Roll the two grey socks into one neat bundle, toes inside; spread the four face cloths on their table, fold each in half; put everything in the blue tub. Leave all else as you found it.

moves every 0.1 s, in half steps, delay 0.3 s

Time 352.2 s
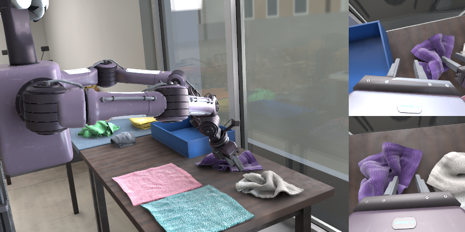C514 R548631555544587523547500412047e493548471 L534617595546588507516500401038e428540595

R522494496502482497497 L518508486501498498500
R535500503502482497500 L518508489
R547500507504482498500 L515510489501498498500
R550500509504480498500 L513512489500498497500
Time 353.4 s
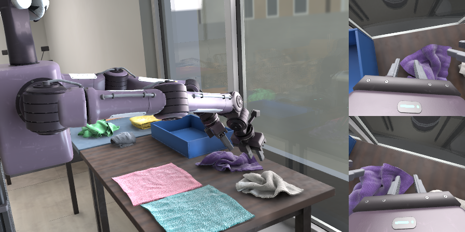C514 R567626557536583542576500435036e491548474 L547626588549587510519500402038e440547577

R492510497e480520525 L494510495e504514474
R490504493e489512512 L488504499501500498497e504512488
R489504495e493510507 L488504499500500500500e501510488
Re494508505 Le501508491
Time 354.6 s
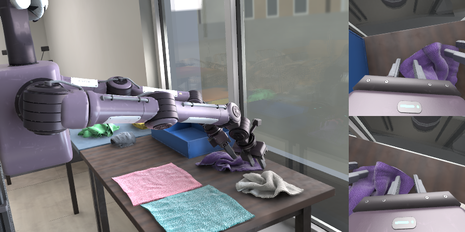C514 R569634558537583543576500435036e484555484 L550634588550586509519500402034e443553566

R501504486e498506499 L486506512500498500490e499502512
R495504489499500502490e498506499 L487506508502500501490e499504502
R493504493499500502490e497506500
R493504493498500499490e496508502 L488506499500500503496
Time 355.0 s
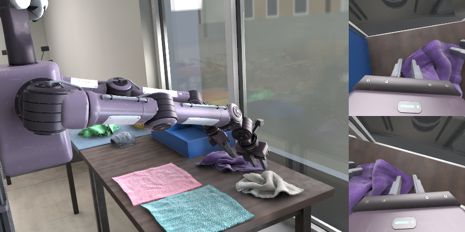C514 R571634557537582543576500435026e483556485 L549634590550586509519499402024e444554565

R491504491498500499490 L488506499499498502493
R491504491499502502490 L488504499500498500495
R490504493499502502492
R490504493500500500492
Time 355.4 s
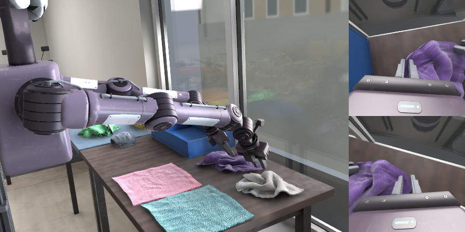C514 R571634557537583543576500435021e484556484 L549634591549586509519500402010e444554565

R490504493500500500492
R493504493499500502494
L488506499500500503490
R490504493
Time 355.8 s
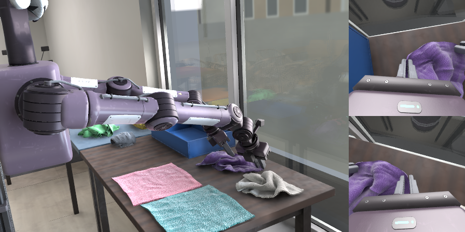C514 R571634556537582543576500435006e484556484 L549634591550586510519500402005e443554566

R490504493
L488506499500500500500
hold
hold
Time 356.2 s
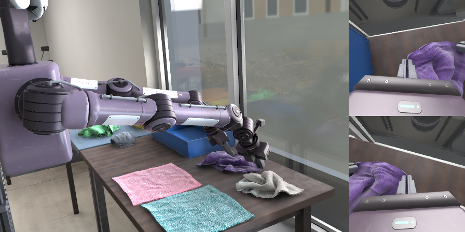C514 R571634556537583543576500435004e483557485 L549634591549587510519500402004e444555564

hold
hold
hold
hold
hold
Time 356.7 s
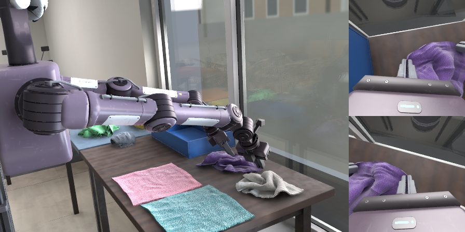C514 R571634556537583543576500435004e483557485 L549634591550586509519500402004e443554566

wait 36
R484488488e534466460 L484488498
R476466485e555442431 L481468496
R476450485 L482452494
R475448487 L481448491
R475448487 L483448493
R478454489 L486456495
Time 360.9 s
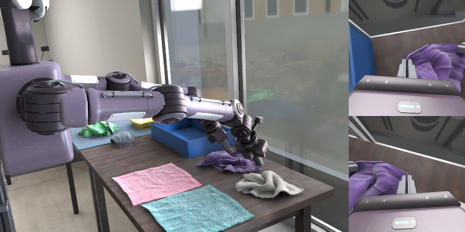C514 R569630555536583542576500435004e490550476 L548631590549587510519500402004e441550573

R487474493 L491474499
R494492498
L497500498
hold
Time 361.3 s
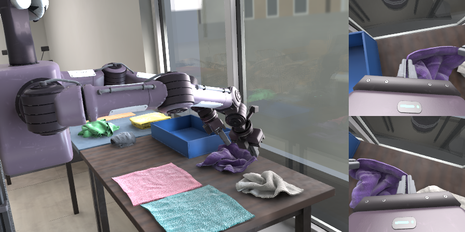C514 R565621553537583543576500435004e495541466 L546621589549586510519500402004e438542581

hold
hold
L493496500
hold
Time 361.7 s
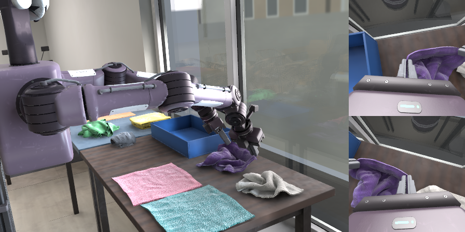C514 R565620553536583542576500435004e495540466 L546620589549587510519500402004e438541581

hold
hold
R489474495494500495500 L484472501506502502500
R481448491489502492500 L475446504513506502500
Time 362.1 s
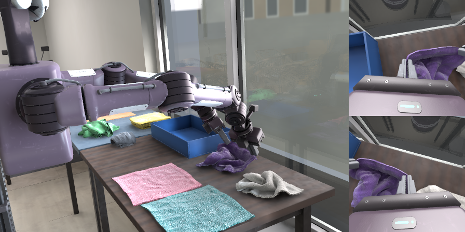C514 R565620553536583542576500435004e495540466 L545620589549587510519500402004e438541582

R475434490486502492500 L471434506513506502500
R474434488486502492500 L469436505513506502500
R477436488486502492500 L470436503515506503500
R475436487487502493500 L470436500515506503500
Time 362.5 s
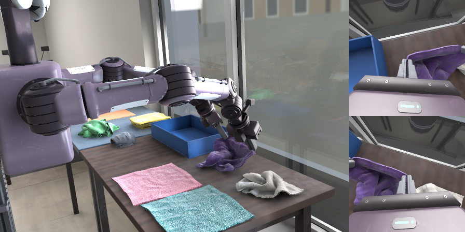C514 R564614553539583539575495434004e495535465 L543614590549586513517505402004e436536585

R472434487487502493495 L470434498515506503500
R472432484487502493500 L470430498515506503500
R471426486491498496500 L468426494510506503500
R469418485494496498500 L466418493504506501500
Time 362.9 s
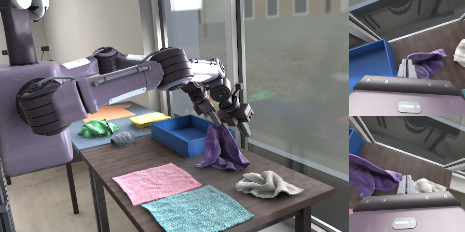C514 R558598550545585529574483435002e494525464 L536598591548585520512517402004e431527589

R469414482e487452488 L463414493502504501500
R469420482498498499500 L464420491503504502500
R480454490 L479454492
R494488495 L492486497
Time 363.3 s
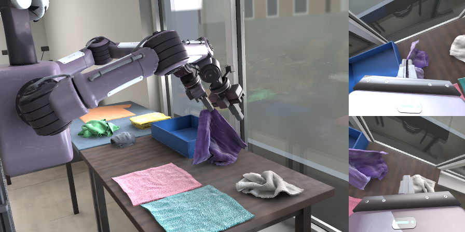C514 R552584547547585524574477437000e492515462 L531584590548585524508523403004e426517592

hold
hold
hold
hold
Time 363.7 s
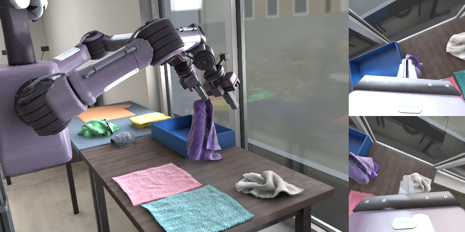C514 R548573545548585524574476437000e490509459 L526573589547585524506524403004e422512593

hold
hold
hold
hold
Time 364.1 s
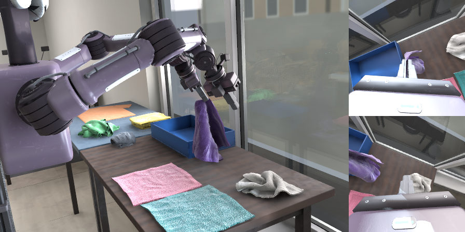C514 R548573545547585524574476437000e490509459 L526573589547585524506524403004e422512593

hold
hold
hold
hold
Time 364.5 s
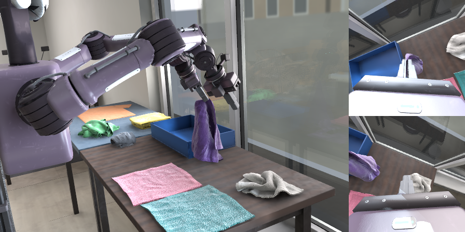C514 R548573545547585524574476437000e490509459 L526573589547585524506524403004e422512593

hold
hold
hold
hold
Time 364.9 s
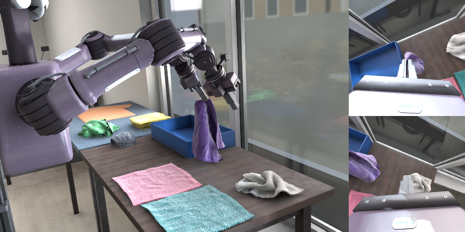C514 R548573545548585524574476437000e490509459 L526573589547585524506524403004e422512593

hold
hold
hold
hold
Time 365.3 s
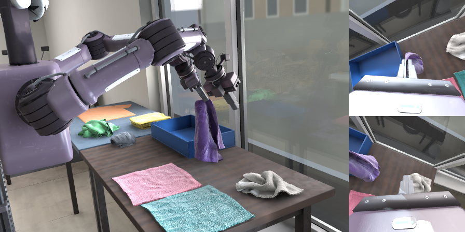C514 R548573545548585524574476437000e490509459 L526573589547585524506524403004e422512593

hold
hold
hold
hold
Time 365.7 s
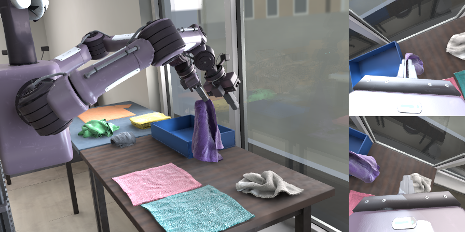C514 R548573545547585524574476437000e490509459 L526573589547585524506524403004e422512593

hold
hold
hold
hold
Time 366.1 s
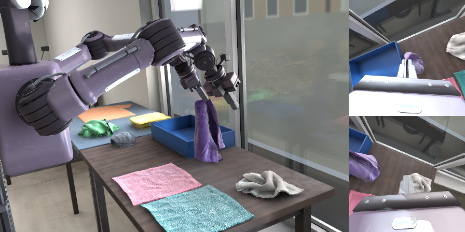C514 R548573545548585524574476437000e490509459 L526573589547585524506524403004e422512593

hold
hold
hold
hold
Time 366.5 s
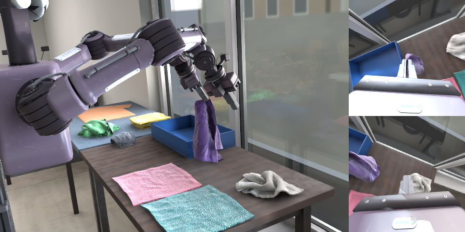C514 R548573545548585524574476437000e490509459 L526573589547585524506524403004e422512593

hold
hold
hold
hold
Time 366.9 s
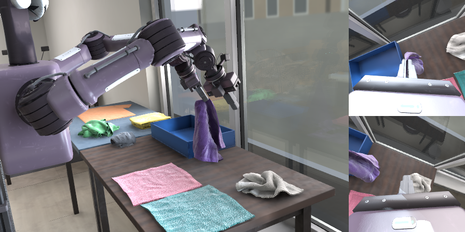C514 R548573545547585524574476437000e490509459 L526573589547585524506524403004e422512593

hold
hold
hold
hold
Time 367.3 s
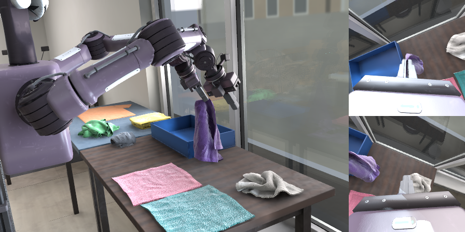C514 R548573545548585524574476437000e490509459 L526573589547585524506524403004e422512593

hold
hold
hold
hold
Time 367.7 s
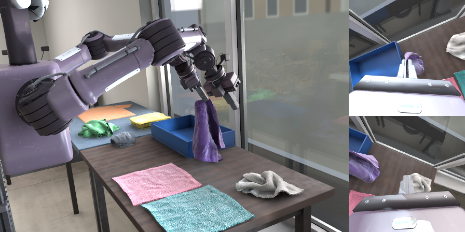C514 R548573545548585524574476437000e490509459 L526573589547585524506524403004e422512593

hold
hold
hold
hold
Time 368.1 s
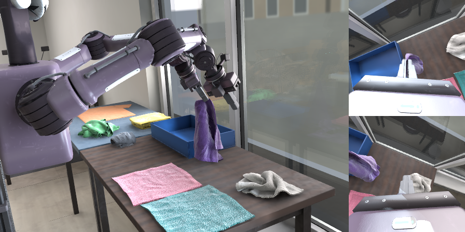C514 R548573545548585524574476437000e490509459 L526573589547585524506524403004e422512593

hold
hold
hold
hold
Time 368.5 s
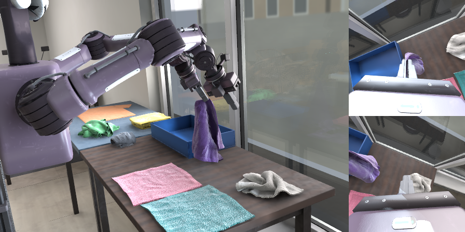C514 R548573545548585524574476437000e490509459 L526573589547585524506524403004e422512593

hold
hold
hold
hold
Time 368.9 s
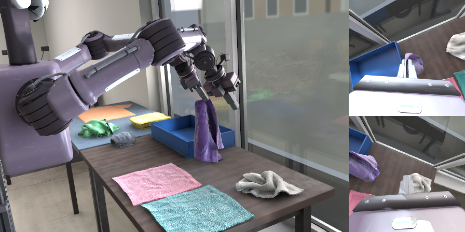C514 R548573545548585524574476437000e490509459 L526573589547585524506524403004e422512593

hold
hold
hold
hold
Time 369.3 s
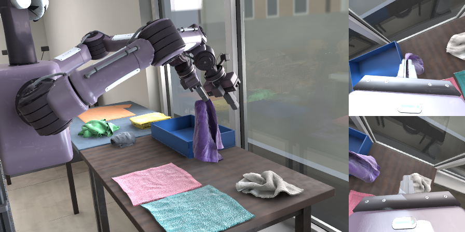C514 R548573545548585524574476437000e490509459 L526573589547585524506524403004e422512593

hold
hold
hold
hold
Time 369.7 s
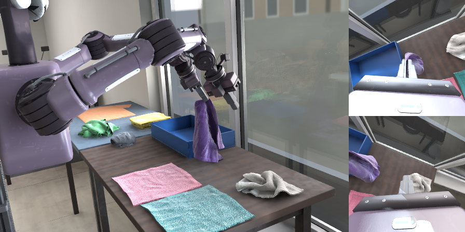C514 R548573545547585524574476437000e490509459 L526573589547585524506524403004e422512593

hold
hold
hold
hold
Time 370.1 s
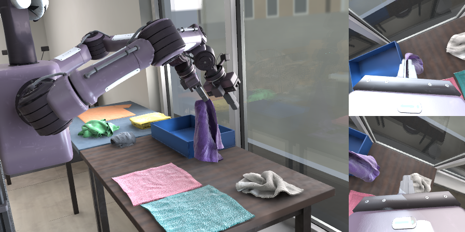C514 R548573545548585524574476437000e490509459 L526573589547585524506524403004e422512593

hold
hold
hold
hold
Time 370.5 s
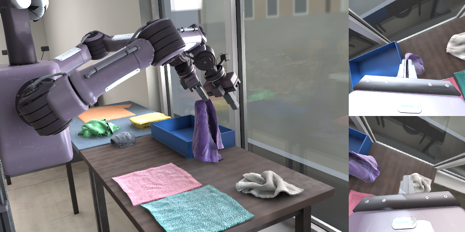C514 R548573545548585524574476437000e490509459 L526573589547585524506524403004e422512593

hold
hold
hold
hold
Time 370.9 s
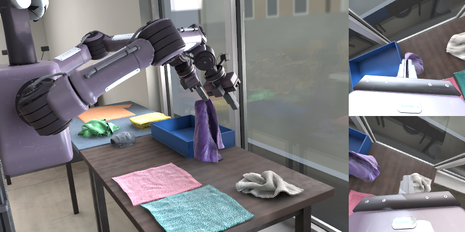C514 R548573545548585524574476437000e490509459 L526573589547585524506524403004e422512593

hold
hold
hold
hold
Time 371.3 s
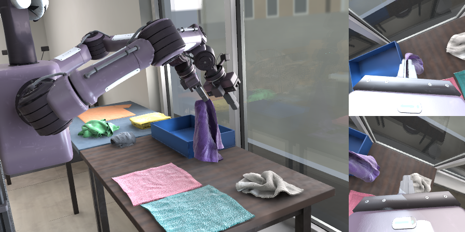C514 R548573545548585524574476437000e490509459 L526573589547585524506524403004e422512593

R497502500502498501510
R490520510509490501509
R480540520517480500514
R478548524520474500500
R480548525522474501514
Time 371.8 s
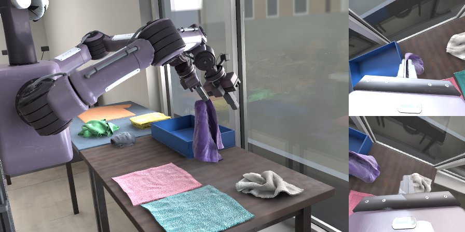C514 R548573545547585524575476438000e490509459 L526573589547585524506524403004e422512593

R478548526522474501500
R476548527522474501518
R477546528522474501500
R478546526522474501508
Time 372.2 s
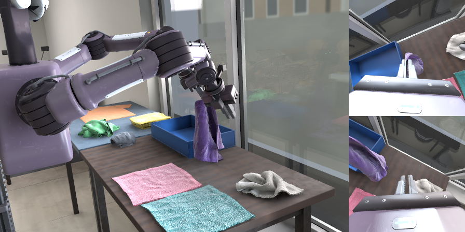C514 R544584551541580544585485449010e495516449 L526573589547585524506524403004e422512593

R478548526522476501500
R478548526523476502506
R480548525522474501500
R477546525522474501508
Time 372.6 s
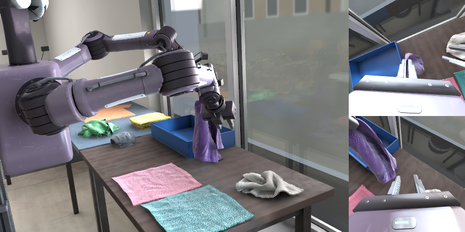C514 R540593557531573561592492463035e497527443 L526573589547585524506524403004e422512593

R477546528522474501500
R480544525519476501500
R485526514512486501500
hold
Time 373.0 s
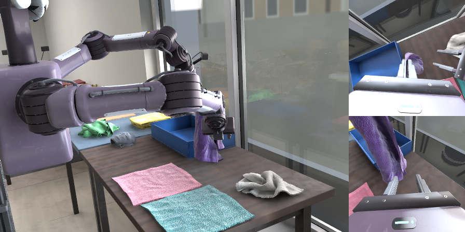C514 R535605563515560578598498483050e499538441 L526573589547585524506524403004e422512593

hold
hold
hold
hold
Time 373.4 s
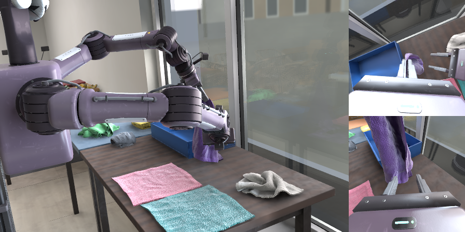C514 R532612567505553585600500494050e498545443 L526573589547585524506524403004e422512593

R500500500
R502500501
R499498502
hold
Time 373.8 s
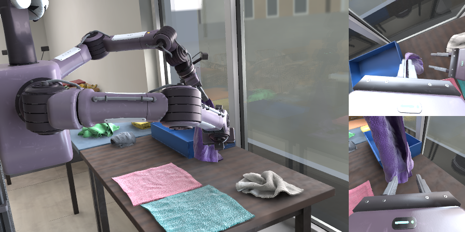C514 R533612567505553585600500494050e498545443 L526573589547585524506524403004e422512593

hold
hold
hold
hold
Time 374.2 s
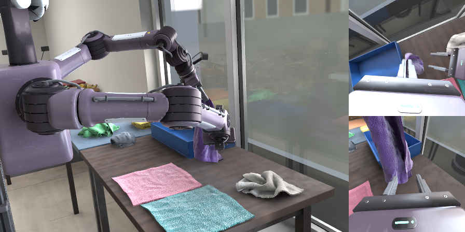C514 R533612567505553585600500494050e498545444 L526573589547585524506524403004e422512593

R499500502500500500496
R500510520
R501522540500500500492
R502526548
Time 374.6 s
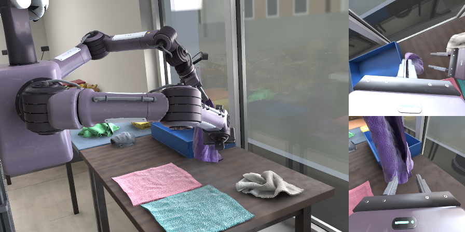C514 R533612567505553585600500494050e498545444 L526573589547585524506524403004e422512593

R503522544501500498497
R500520537
R500516530500500500497
R500512524
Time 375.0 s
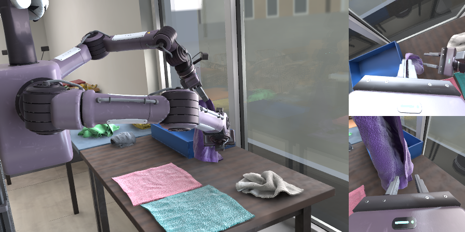C514 R534617576505553585600500494039e497549452 L526573589547585524506524403004e422512593

R500508517500500500496
R499506512
R500504507
hold
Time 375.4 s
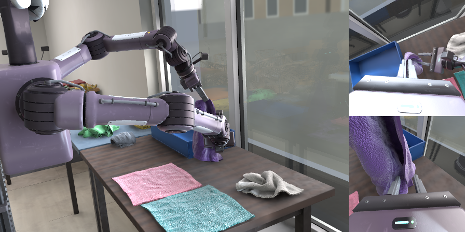C514 R534620582505553585600500495036e495552461 L526573589547585524506524403004e422512593

hold
R497496498500500500468
hold
hold
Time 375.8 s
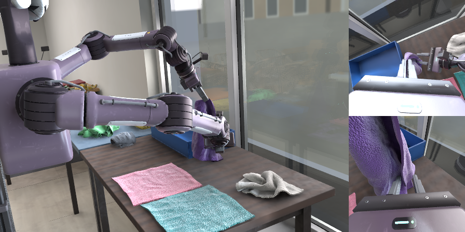C514 R535622584505553585600500495032e494554464 L526573589547585524506524403004e422512593

hold
hold
hold
hold
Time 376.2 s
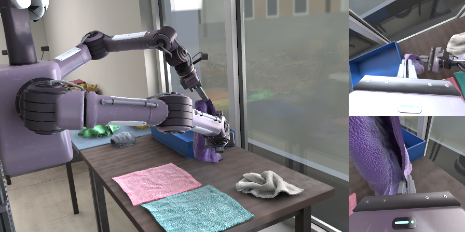C514 R534621584505553585600500495003e494554464 L526573589547585524506524403004e422512593

hold
R496498495
hold
hold
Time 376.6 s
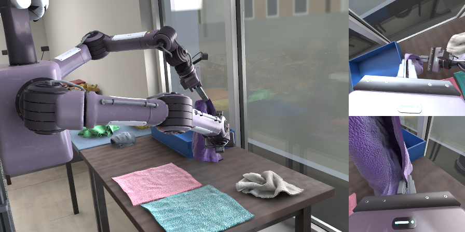C514 R534621584505553585600500495003e494554464 L526573589547585524506524403004e422512593

hold
hold
hold
hold
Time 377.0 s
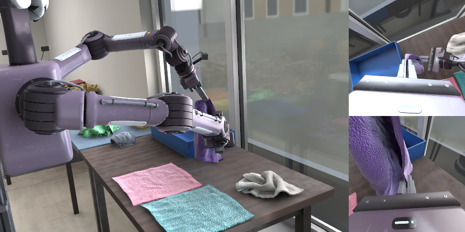C514 R534622584505553585600500495003e494554464 L526573589547585524506524403004e422512593

hold
hold
hold
hold
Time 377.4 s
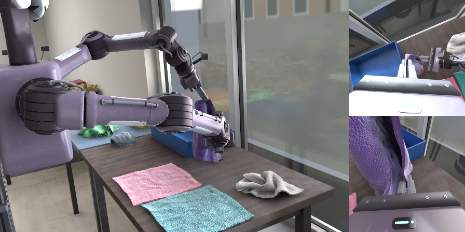C514 R534622584505553585600500495003e494554464 L526573589547585524506524403004e422512593

R506484472494504495500 L497496498
R510470445486508492500 L495494496
R510460435480508493500 L492492494502502501500
R507460439480508493500e509438467 L490492493
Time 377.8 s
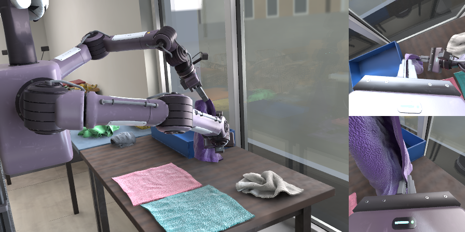C514 R534622584505553585600500495003e494554464 L526573589547585524506524403004e422512593

R507458443481508491500 L489492495501502498500
R503456445479508492500 L486492495
R500448446479508492500 L483490493
R498444444479508492500 L481488491
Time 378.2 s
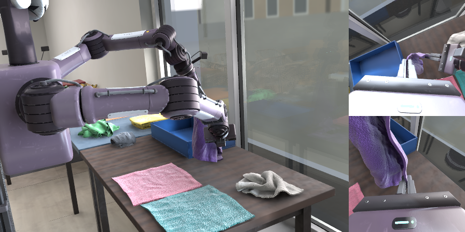C514 R537613570514564576599492488003e498541453 L525572588547585524505525403004e421511593

R494440444479508492500 L477486488
R490436446480508490500 L475486484
R486436451480508490500 L472486484
R482440457479508492500 L471488486
